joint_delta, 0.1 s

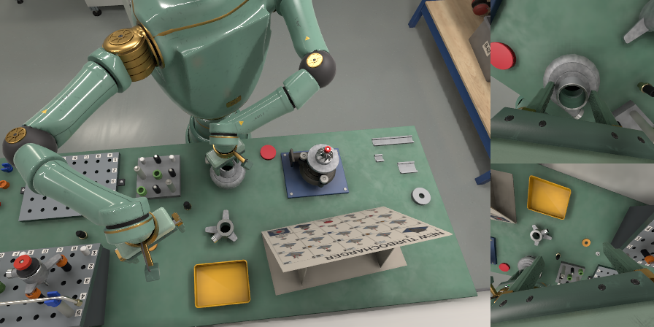R joints 107 69 -90 95 138 -124 70, 462 -421 285, 0 0 -100, 0 -100 0, 110. L joints 95 -17 -114 87 112 -79 127, 309 -139 74, -1 0 -100, 1 -100 0, 66. Torso joints 357. Base. Camera 683 -345 1014, -33 25 -91, 58 81 1

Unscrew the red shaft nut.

L550512533530549474511500 B500500500
